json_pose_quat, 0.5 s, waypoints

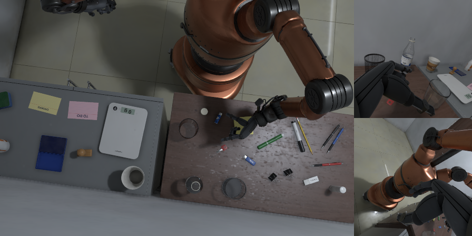R 458 -203 1164, -1 0 -100, -97 26 1, 50, tips 12 8 105, 20 70 106, 5 70 105, -8 34 56. L 337 362 974, 59 -69 -42, -76 -65 0, 61, tips 12 10 103, 13 -89 104, 5 -36 62, -9 -34 55. Camera 577 363 2216, -9 -11 -99, -79 61 0
{"right": {"position": [0.458, -0.203, 1.164], "rotation": [0.002, 0.607, -0.794, -0.002], "gripper": 0.050, "thumb": [0.012, 0.008, 0.105], "index": [0.020, 0.070, 0.106], "middle": [0.005, 0.070, 0.105], "ring": [-0.008, 0.034, 0.056]}, "left": {"position": [0.337, 0.362, 0.974], "rotation": [0.225, 0.764, -0.355, 0.490], "gripper": 0.061, "thumb": [0.012, 0.010, 0.103], "index": [0.013, -0.089, 0.104], "middle": [0.005, -0.036, 0.062], "ring": [-0.009, -0.034, 0.055]}}

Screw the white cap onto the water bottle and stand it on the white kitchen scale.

{"right": {"thumb": [0.013, 0.008, 0.105], "index": [0.020, 0.071, 0.106]}, "left": {"gripper": 0.081, "thumb": [0.012, 0.011, 0.104], "index": [0.017, -0.089, 0.104], "middle": [0.003, -0.085, 0.105], "ring": [-0.010, -0.082, 0.104]}}
